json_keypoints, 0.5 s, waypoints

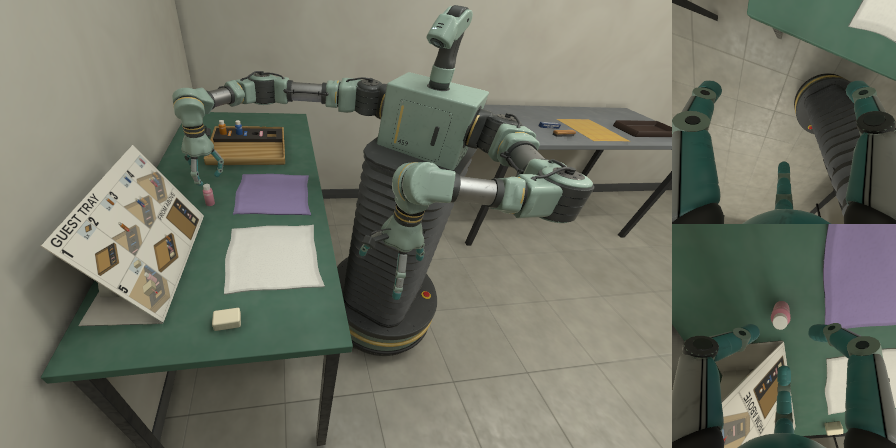R 500 -558 129, -1 -2 -100, -1 100 -2, 63, tips 0 -40 146, 34 20 146, -34 20 146. L 531 147 162, -1 -2 -100, 0 -100 2, 142, tips 0 82 147, 71 -41 147, -71 -41 147. Base. Camera 1069 276 715, -68 -37 -64, -53 84 7
{"right": {"points": [501.3, -556.2, 248.7, 500.1, -600.1, 129.5, 499.6, -516.6, 128.0], "thumb": [0.0, -39.8, 146.4], "index": [34.3, 20.1, 146.0], "middle": [-34.2, 20.0, 146.5]}, "left": {"points": [532.3, 148.7, 282.2, 531.3, 65.9, 163.5, 530.5, 227.9, 161.0], "thumb": [0.0, 82.0, 146.6], "index": [71.1, -41.0, 146.5], "middle": [-71.1, -41.0, 146.5]}, "base": [0.0, 0.0, 0.000]}

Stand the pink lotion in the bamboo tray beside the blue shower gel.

{"right": {"points": [493.1, -572.1, 243.8, 492.9, -613.9, 123.9, 492.6, -530.7, 123.8], "thumb": [0.0, -39.2, 146.3], "index": [34.4, 20.2, 146.0], "middle": [-34.9, 19.8, 146.3]}, "left": {"points": [524.8, 132.5, 288.6, 524.5, 51.6, 168.6, 524.4, 213.7, 168.7]}, "base": [-1.8, -2.5, -0.003]}
